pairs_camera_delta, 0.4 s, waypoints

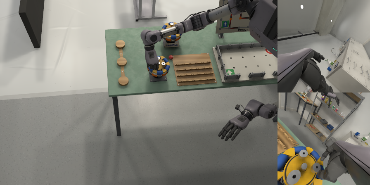R 100 -171 1972, -1 51 86, 31 82 -48, 15, tips 14 25 124, 22 65 125, 5 44 74, -11 40 66, -27 37 59. L 461 228 1571, -45 86 24, 63 12 77, 96, tips 15 12 123, 26 -105 124, 5 -106 125, -16 -106 122, -40 -102 103. Base. Camera 2556, 1 -51 -86

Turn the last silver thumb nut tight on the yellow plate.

R: position x=+26 y=-8 z=+4 rotation rx=+0.0 ry=+0.3 rz=+0.4 grip=+1 thumb thumb_x=+2 thumb_y=+1 thumb_z=+0 index index_x=+0 index_y=+2 index_z=+0 middle middle_x=+0 middle_y=+0 middle_z=+0 ring ring_x=+0 ring_y=+0 ring_z=+0 little little_x=+0 little_y=+0 little_z=-1 | L: position x=-1 y=-1 z=+1 rotation rx=+0.1 ry=+0.0 rz=+0.1 | base forward=+0 left=+0 turn_left=+0.0
